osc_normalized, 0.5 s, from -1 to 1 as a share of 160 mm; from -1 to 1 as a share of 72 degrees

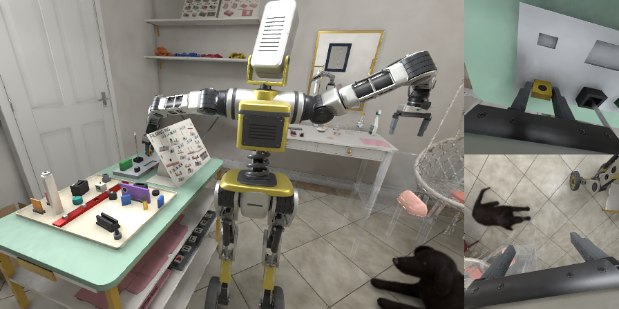R 192 -649 338, 0 0 -100, 0 100 0, 110. L 367 698 49, 3 21 -98, -99 14 0, 41. Base. Camera -814 18 560, 92 11 -37, 13 -99 4

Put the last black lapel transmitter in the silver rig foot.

[0.000, 0.000, 0.000, 0.000, 0.000, 0.000, -1.00, -0.013, -0.008, 0.252, 0.001, -0.001, 0.004, 0.26, 0.000, 0.000, 0.000]
